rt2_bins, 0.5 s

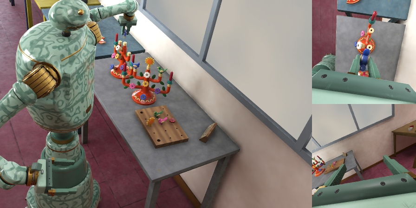R 289 -475 1143, 84 50 -21, 48 -87 -12, 110. L 80 715 1139, -15 18 -97, 79 61 -1, 23. Base. Camera 643 -1185 2112, -11 79 -61, 96 25 15

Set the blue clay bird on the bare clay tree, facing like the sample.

0 128 128 128 128 128 128 0 99 194 86 130 128 139 211 128 128 128
